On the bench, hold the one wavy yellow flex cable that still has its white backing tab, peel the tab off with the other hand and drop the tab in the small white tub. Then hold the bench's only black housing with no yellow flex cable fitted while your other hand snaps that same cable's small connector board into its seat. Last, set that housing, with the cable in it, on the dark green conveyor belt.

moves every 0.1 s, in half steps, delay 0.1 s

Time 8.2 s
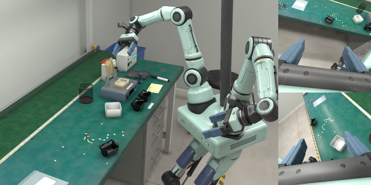C525 R482669721467553422421531554094e558614725 L568673550425554537539491592094e619611597

hold
R497512471502502502500
R491532424505502507500
R486550381507504511500
R486560361509504511500
R487562359509504511500
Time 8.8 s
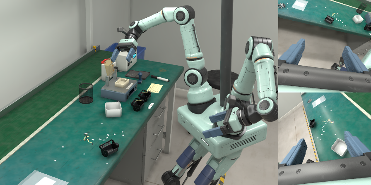C525 R481674709464553424421526556094e561612723 L568673550425554537539491592094e619611597

R487562359509504511500
R485562359509506513500
R485562357509506513500
R485562357509506511500
R485562357509504511500
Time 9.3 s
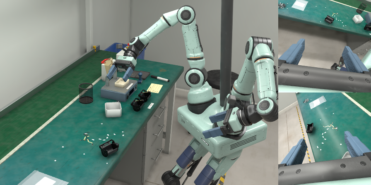C525 R477687678456554428421515560094e564611720 L569673550425554537539491592094e619611597

R486558367509504511500
R488552384509504511500
R490546396507504509500
R493544405505504507500
R493542408505504507500
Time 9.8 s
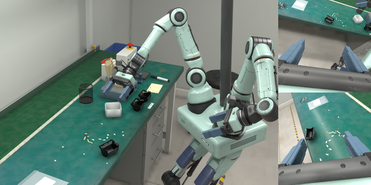C525 R474699652450554433422506562094e552615720 L569673550425554537539491592094e619611597

R492542412505504507500e436526464
R493540421509502505500
R496538431512502499500
R497534441515502492500
R498532447516500488500
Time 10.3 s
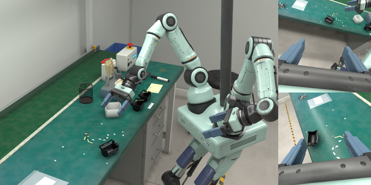C525 R473707635447557437423500564094e539620713 L569674550425554537539491592094e619611597

R498532445516500488495
R500542432520500482500
R503552412527500477500
R504560398533500474497
R504566396536500472500e477546372
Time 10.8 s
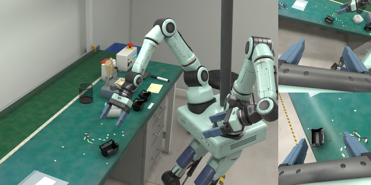C525 R473717620456572446423501564086e535622695 L569673551425554537539492592094e619611597

R504570420529500479500e469554404
R500574450518502486500e465552435
R499558478e476536465
R501532490502500498500e486520484
hold
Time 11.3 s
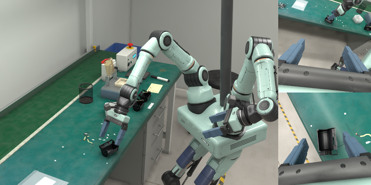C525 R474730607466585459424500564086e530631675 L568673550425554537539491592094e619611597

hold
hold
hold
R488516497500508500494
R479532491500514500500
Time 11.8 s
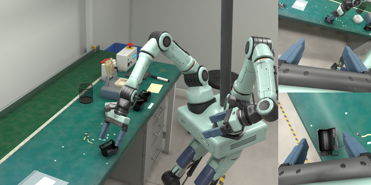C525 R474731607466585459423500564084e529632675 L568673550425554537539491592094e619611597

R477544487500514500500
R480544485e483534472
R484540484e478534483
R484534484e475534489
R489524489
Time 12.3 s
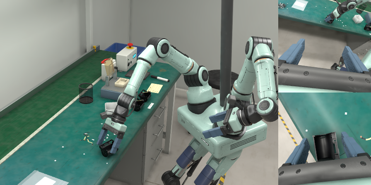C525 R469740604463585462428500569080e527638669 L569673551425554537539491592094e619611597

hold
hold
R500500500
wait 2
R500500500500500500495
hold
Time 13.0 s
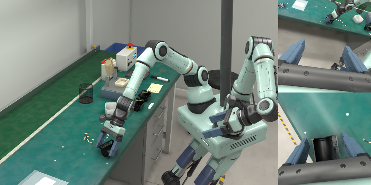C525 R468742603463585462428500569080e525641668 L568674550425554537539491592094e619611597

R500500500500500500495
R500500500500500500495
R500500500500500500495
R500500500500500500495
R500500500500500500495
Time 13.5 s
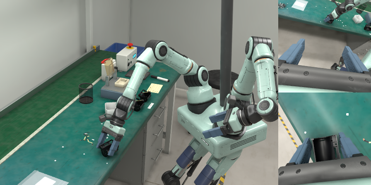C525 R468742603463585462428500569065e525641668 L568673550425554537539491592094e619611597

R500500500500500500495
R500500500500500500495
R500500500500500500495
R500500500500500500495
hold
R500500500500500500495
hold
R500500500500500500504
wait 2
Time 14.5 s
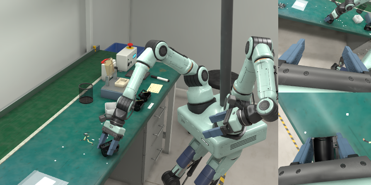C525 R468742603463585462428500569057e525641668 L568673550425554537539491592094e619611597

R500482504500504500500
R503468512500510500500
R506466531500532500500
R510478554500556500500
R510486568500574500500e590466434
R511488576500582500500e590476434
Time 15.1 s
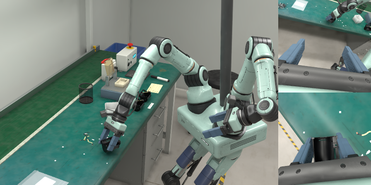C525 R469737607458585468439500579057e532636665 L568673551425554537539491592094e619611597

R511490580500584500500e577486445
R515496580502584502500e562494453
R517502581502584502500e542502465
R519508581502584500500e525506477
R519510581500584500500e508508487
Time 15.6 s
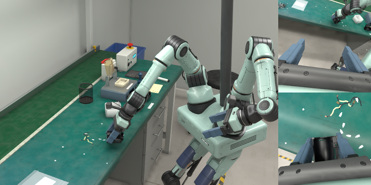C525 R472736624447585497495500600057e547632654 L569673550425554537539492592094e619611597

R521512579500582500500e493510495
R518516565500566500500e486512496
R513520546500548500500
R507524525500528500500
R503524512
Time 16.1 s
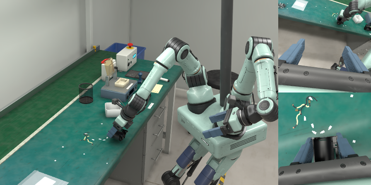C525 R476739639453585524546501589057e547634652 L568673550425554537539491592094e619611597

R502520504
hold
hold
hold
R500500500
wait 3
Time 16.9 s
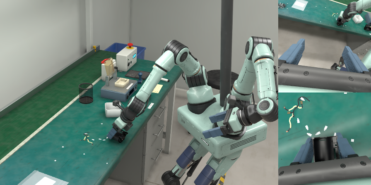C525 R476742640454585527552501586057e546637650 L568674550425554537539491592094e619611597

R500500500500500500510
hold
hold
hold
R500490500
R500466498
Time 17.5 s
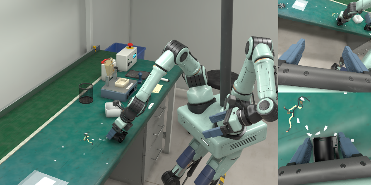C525 R476742640454585527552500586067e546637650 L568673550425554537539491592094e619611597

R496444498
R487436494502502498500
R467448492502506500495
R441468487504514502500e459520509
R420486482503522504495e440548495
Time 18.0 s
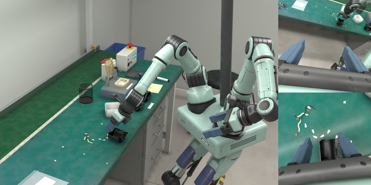C525 R473731639455585529553500585062e546632655 L569673551425554537539491592094e619611597

R406500479503526504495e425572491
R404510478503526504495e423586489
R412520481503522504495e427592491
R421530487502516504495e434592494
R435542490500510502495
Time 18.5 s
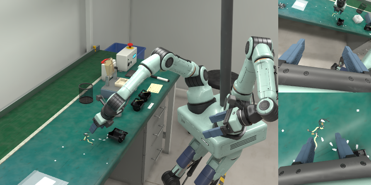C525 R454732635459582539567499574050e531646654 L569673550425554537539491592094e619611597

R450544494500504502495
R472532497500500502495
R488514499500500502495
R496504498500498500494
R498500500500500500500
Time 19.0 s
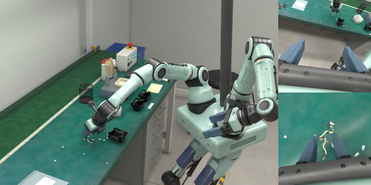C525 R446739634459582540569500572036e524660653 L568673550425554537539491592094e619611597

hold
hold
R495512507500498500495
R490522513498496500500
R488528515498496500495
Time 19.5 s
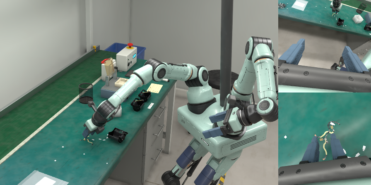C525 R446740634459582540569500572031e524660653 L569673550425554537539491592094e619611597

R491524509
R496516503500500502495
hold
R500502500500500500495
R500500500
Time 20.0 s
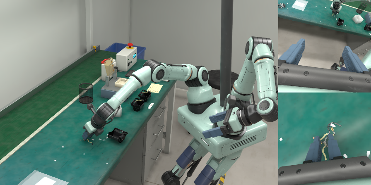C525 R445744636458582539568500573016e523662653 L569673550425554537539491592094e619611597

R500500500500500500497
hold
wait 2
R500504500
R500506500
R500508500
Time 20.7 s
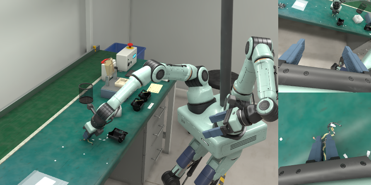C525 R445744636458582539568500573013e523662653 L569673550425554537539491592094e619611597

R500508500
R500508500
R500508500
R500500500
hold
hold
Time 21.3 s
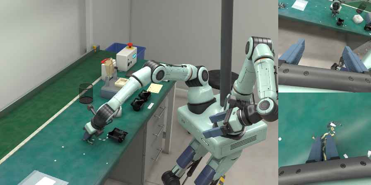C525 R445745636458582539568500573013e522662653 L569673551425554537539491592094e619611597

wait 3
R500502500
R500504500500500500496
hold
R498504500500500500497
hold
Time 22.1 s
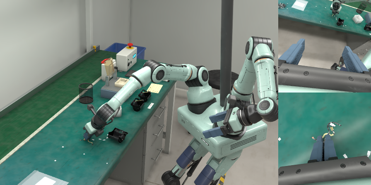C525 R445745636458582539568500573007e522662653 L569673551425554537539492592094e619611597

R500506498500500500497
hold
hold
R500506498498498498504
hold
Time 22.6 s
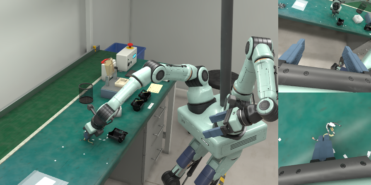C525 R445745636458581540568500573001e522662653 L569673551425554537539491592094e619611597

hold
R500506498500500500500
hold
hold
hold
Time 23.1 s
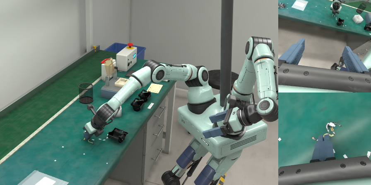C525 R445745636458582539568500573002e522662653 L569673551425554537539491592094e619611597

R506504487
R511504475
R517506462
R519506458
R521506458498498498500
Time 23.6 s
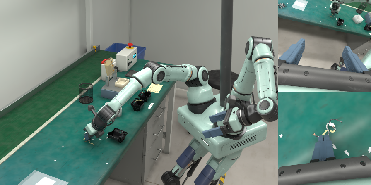C525 R446745633458581540568500573002e523663652 L569673551425554537539491592094e619611597

R521506460
R519506462498492498504
R518506466498488498500
R518506470498480500500
R515504474498474500500
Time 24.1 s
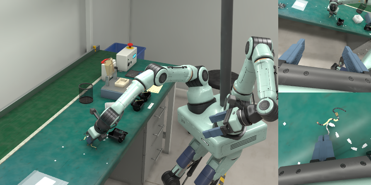C525 R449745626456582538565500576002e525665649 L569673551425554537539491592094e619611597

R515504476498468500500
R515504478500466498500
R515504480500466498500
R515504480500466498500
R515504480498466498500
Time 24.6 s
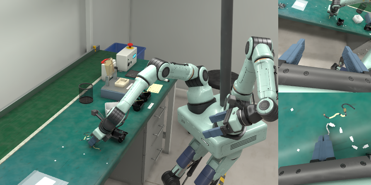C525 R451745622449582527546500589002e528658650 L569673551425554537539491592094e619611597

R515504480498466498500
R515504480500466500500
R517504480500468500500e514478502
R517504480500466500500e514478502
R517504480498466498500e509480505
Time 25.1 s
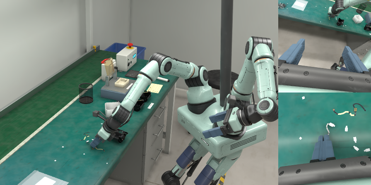C525 R454745619444581514524500597002e530652651 L569673551425554537539491592094e619611597

R517504478498466498500
R517504480500466498500
R517504480500466498500
R517504480500466498500
R517504480500466498500
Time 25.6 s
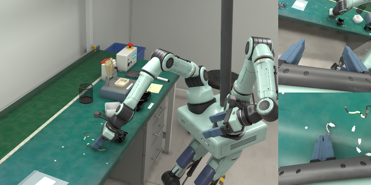C525 R457745615442582500500500600002e532648653 L569673551425554537539491592094e619611597

R517504480498466500500
R517504480498466500500
R518504480498466500500
R519504478500466498500
R518504480500466498500
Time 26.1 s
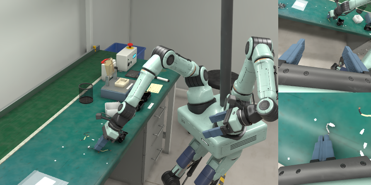C525 R459745611444581486476501597002e532645655 L569673551425554537539491592094e619611597

R516504482500468498500
R518504482500466498500
R518504482500466500500
R518504482500466500500
R520504484500466500500
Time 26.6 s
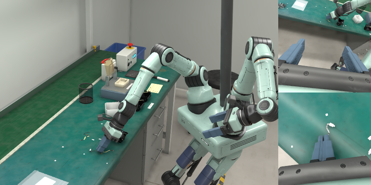C525 R462745608449582474454500589002e531643658 L568673551425554537539491592094e619611597

R520504484498466498500
R520504486498466498500
R520504488500468498500
R522504488500466498500
R522506488500466498500
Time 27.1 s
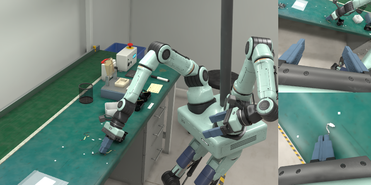C525 R466745605457582462434500576002e528642662 L569673551425554537539491592094e619611597

R521506490500466500500
R523504491500466500500
R525504491500466500500
R525504493500466498500
R523504495500466498500
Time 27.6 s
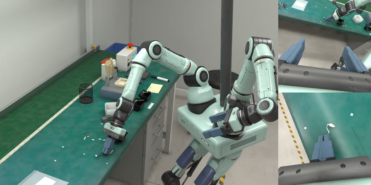C525 R470745603466582453418499558002e519644675 L569673550425554537539491592094e619611597

R521504494500466498500
R521504494500466498500
R521504494498468498500
R516504498498478498500
hold
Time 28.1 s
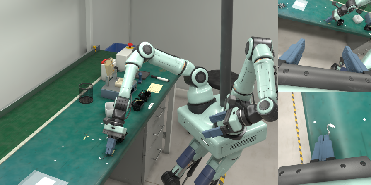C525 R474745602479582446407500537002e510652689 L568673551425554537539491592094e619611597

hold
hold
hold
R510504497
R519504494
R527504491502498500500
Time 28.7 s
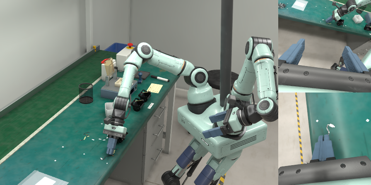C525 R474745602480581445406500534002e509654692 L568673551425554537539491592094e619611597

R529504491
R529504491
R527504491502500498500
R519504494
R513504495502500498510
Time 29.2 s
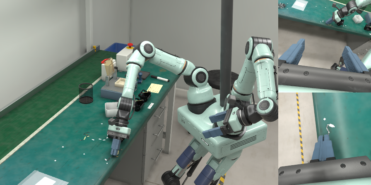C525 R480745601480582446406500533002e511650688 L568673551425554537539491592094e619611597

R506504499500500500507
hold
R500502500
hold
hold
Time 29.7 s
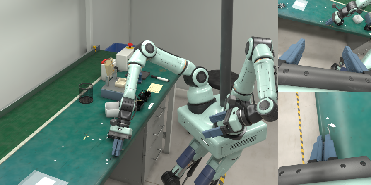C525 R481745600481582446406500534008e512649686 L569673550425554537539491592094e619611597

R500500500 L494504503500500500490
R500486500 L465530522498500500500
R498470500502504498505 L432558544498498500490
R485452504504518497500 L408580562496498500500
R473444511509538493506 L401588569496498500490
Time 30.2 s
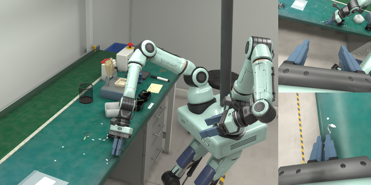C525 R481743600481582446406500534013e512649687 L564678553424555536539492592074e619611598

R460442515513556491500 L399590569494498499500
R453442521516570488505 L399590569496496500491
R453446525518578488500 L397590568496496500500
R456450527516580486500 L397590568496496500490
R465460526510580483500 L397590568494498499500
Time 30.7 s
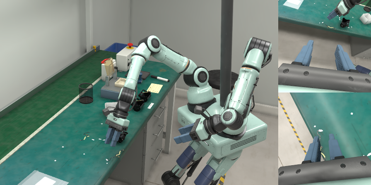C525 R473731603469588464426501568024e518642683 L542696568424555534537495593055e617613593

R473470527502578480500 L399590569494498499490
R479480528499578478500 L397590568494498499500
R485484528497578477500 L399590569496496500490
R487490529497580477500 L402586565496496502500
R489492527495580477500 L406582561496496500500
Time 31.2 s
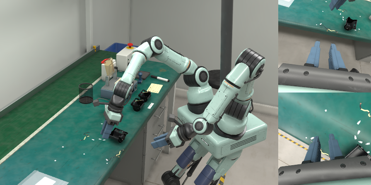C525 R468725609468594486476506597024e520641678 L520715582423557531536498593025e606621579

R491492525494580479500 L413574552
R491492527494578479500 L420566545
R491492525495578477500 L429556534
R491492525495578477500 L436548527
R491492525495580477500 L439544523
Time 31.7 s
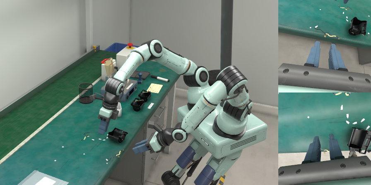C525 R465723615480598498535509593024e519644674 L502731594423557529534499594025e588635569

R491492525495578477500 L445538520
R491492523495578477500e478532501 L462528514
R493492521496574479500e473538509 L481514506
R494494513498554486500
R497498508499528492500
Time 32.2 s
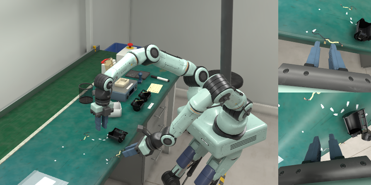C525 R463721620496600501581502558024e516650674 L492738597423557528534499594025e578642569

hold
hold
hold
L487508507498498500494
L476518513498496500490
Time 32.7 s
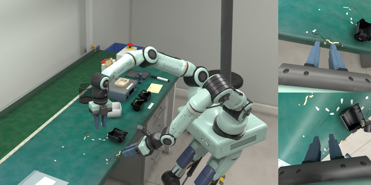C525 R463721621500600501588499547024e514653674 L492738597423557528534499594025e577642569

L466526518
L464526518498496502500
L470522513
L479518510500496500500
L483514504
